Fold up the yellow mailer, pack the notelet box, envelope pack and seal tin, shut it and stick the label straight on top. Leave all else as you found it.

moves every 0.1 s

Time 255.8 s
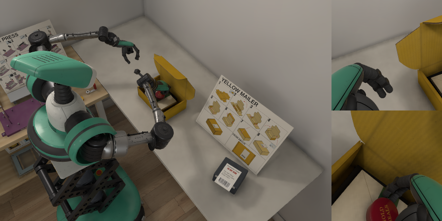C552 R489801514500600500580500560065t514507624i524588625m506587625r490543559l478541554e490756415 L450771552523593470420500440038t515480624i523426625m506427625r490460566l478461560e334732544

Ri499500500m500504501r500498506l501498505
Ri500497500r500499505
R500499500
Rm500501500r500500502l500500501
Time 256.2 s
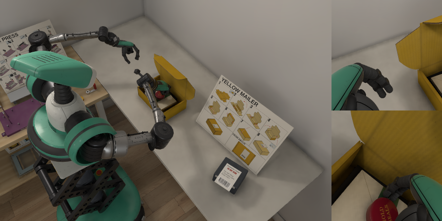C552 R489800514500600500580500560067t514506624i524587625m506589625r490540565l479539559e490756415 L450771552523593470420500440038t515480624i523426625m506427625r490460566l478461560e334732544

R500497500
R500485500m500499500e503491501
R500472499m500498500e505486501
R498467494m500497500e505486499
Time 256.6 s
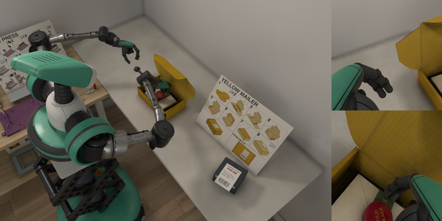C552 R490794514500600500580499560067t514506624i524587625m506589625r490540566l478539559e492753416 L450771552523593470420500440038t515480624i523426625m506427625r490460566l478461560e334732544

R496468489e506488495
R496469484
R495473481
R496483487499500500500 L500499500
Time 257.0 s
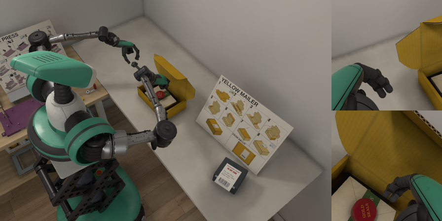C552 R487781507500600501580499560066t514506624i524587625m506587625r490540566l478539559e494748412 L450771552523593470420500440038t515480624i523426625m506427625r490460566l478461560e334731544

R498494495
hold
hold
R512494483504500504500t501502500i500497500m500497500 L502498501
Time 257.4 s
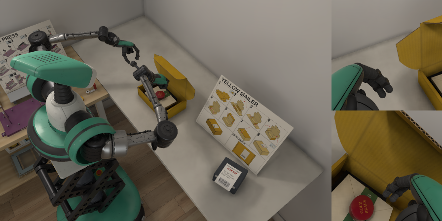C552 R487780506500600500580500560066t514506624i524587625m506587625r490540566l478539559e495748411 L450771553523593470420500440038t515480624i523426625m506427625r490460566l478461560e334731544

R523489466509500507500t501508500i500491500m500492500 L504496503499500499500
R527487458511500509500t500512500i500488500m500488500 L505494502498500498500
R527487458511500509500t500511500i500494500m500493500e506499437 L505495503498500498500
R526487461511500508500t500503500i500495500m500495500e501495438 L504496504498500498500
